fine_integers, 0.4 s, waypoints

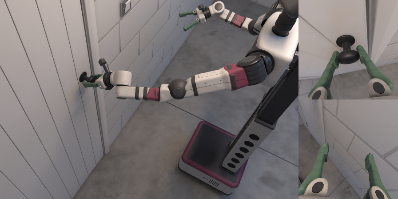R 528 -239 994, 72 56 -40, 63 -77 5, 100. L 710 421 1018, 83 7 -55, -1 -99 -15, 47. Camera 129 1049 2067, 23 -53 -82, -87 -48 7
52795,-23886,99383,-22317,-8403,-14951,10000,71010,42097,101786,-26629,1230,-14138,4663

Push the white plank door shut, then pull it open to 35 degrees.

52963,-24099,99235,-22320,-8406,-14917,10000,69302,41997,101742,-26692,1789,-14530,3739
